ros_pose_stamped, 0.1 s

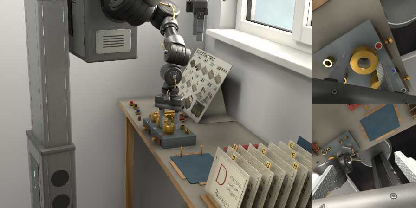R 381 -136 457, 0 0 -100, -45 -89 0, 110. L 362 4 77, 0 0 -100, -61 79 0, 48. Base. Camera -502 -1456 701, 46 84 -30, 88 -47 3
right_pose: {position: {x: 0.3811, y: -0.1356, z: 0.4565}, orientation: {x: -0.972, y: 0.233, z: -0.001, w: 0.001}}
right_gripper: {position: 0.1100}
left_pose: {position: {x: 0.3617, y: 0.0044, z: 0.0766}, orientation: {x: -0.324, y: 0.946, z: 0.002, w: 0.002}}
left_gripper: {position: 0.0483}
base: {forward: 0.0000, left: 0.0000, turn_left: 0.000}

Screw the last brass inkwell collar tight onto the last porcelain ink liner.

right_pose: {position: {x: 0.3805, y: -0.1357, z: 0.4566}, orientation: {x: -0.972, y: 0.233, z: -0.001, w: 0.001}}
left_pose: {position: {x: 0.3606, y: 0.0038, z: 0.0765}, orientation: {x: -0.324, y: 0.946, z: -0.002, w: -0.001}}
left_gripper: {position: 0.0427}
